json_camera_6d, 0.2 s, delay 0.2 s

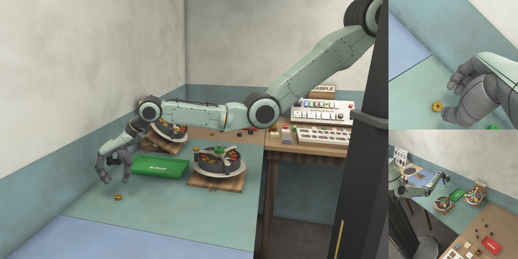R -257 159 889, 0 95 32, -100 -2 6, 36, tips 19 28 149, 31 84 150, 9 84 150, -14 49 79. Base. Camera 512, 0 -95 -32
{"arm": {"position": [-0.257, 0.159, 0.889], "rotation": [-0.061, 0.316, -0.947, -0.998, -0.017, 0.059], "gripper": 0.036, "thumb": [0.019, 0.028, 0.149], "index": [0.031, 0.084, 0.150], "middle": [0.009, 0.084, 0.150], "ring": [-0.014, 0.049, 0.079]}, "base": [0.000, 0.000, 0.000]}

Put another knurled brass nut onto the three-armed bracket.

{"arm": {"position": [-0.258, 0.198, 0.901], "rotation": [-0.061, 0.323, -0.945, -0.998, -0.019, 0.058], "gripper": 0.036, "thumb": [0.020, 0.028, 0.149], "index": [0.031, 0.083, 0.150], "middle": [0.008, 0.084, 0.150], "ring": [-0.014, 0.048, 0.079]}, "base": [0.000, 0.000, 0.000]}
